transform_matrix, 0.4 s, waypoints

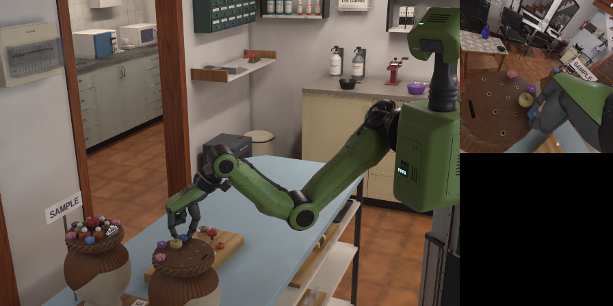R 650 -221 1065, 4 0 -100, 98 -20 4, 8, tips 13 30 124, 17 61 126, 6 45 63, -10 43 56. Base. Camera 979 1012 1734, -33 -88 -33, -93 36 -3
matrix: 0.204 0.978 0.041 0.650 0.979 -0.204 -0.002 -0.221 0.006 0.040 -0.999 1.065; gripper: 0.008; thumb: 0.013 0.030 0.124; index: 0.017 0.061 0.126; middle: 0.006 0.045 0.063; ring: -0.010 0.043 0.056
base: 0.000 0.000 0.000

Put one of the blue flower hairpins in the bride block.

matrix: 0.207 0.978 0.031 0.650 0.978 -0.207 -0.002 -0.221 0.004 0.031 -1.000 1.063; gripper: 0.019; thumb: 0.013 0.021 0.123; index: 0.017 0.070 0.125; middle: 0.006 0.045 0.065; ring: -0.010 0.042 0.058
